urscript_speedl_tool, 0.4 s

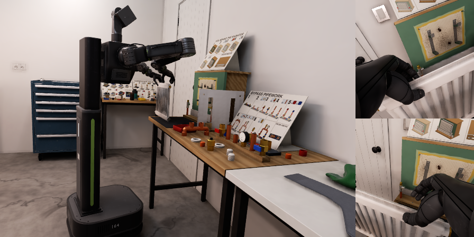R -76 10 1726, -10 80 59, 93 -14 35, 35, tips 12 15 104, 17 63 105, 3 63 105, -11 63 102, -23 66 92. L -143 40 1899, 35 89 -31, -91 24 -34, 17, tips 13 -25 104, 18 -55 105, 3 -54 105, -11 -53 102, -23 -54 92. Base. Camera 1078, 1 16 99, 100 -7 0

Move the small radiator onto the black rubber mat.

speedl(in_tool([-0.008, 0.030, -0.071, 0.00, 0.00, 0.00]), a=5) # right
rq_move(143) # right
set_thumb([0.000, 0.000, 0.000]) # right
set_index([0.000, 0.000, 0.000]) # right
set_middle([0.000, 0.000, 0.000]) # right
set_ring([0.000, 0.000, 0.000]) # right
set_little([0.000, 0.000, 0.000]) # right
speedl(in_tool([0.001, 0.000, 0.000, 0.00, 0.00, 0.00]), a=5) # left
rq_move(247) # left
set_thumb([-0.002, 0.007, 0.005]) # left
set_index([0.001, -0.003, 0.003]) # left
set_middle([0.001, -0.003, 0.000]) # left
set_ring([0.000, 0.000, 0.000]) # left
set_little([0.000, 0.000, 0.000]) # left
set_base([0.000, 0.000, 0.000])
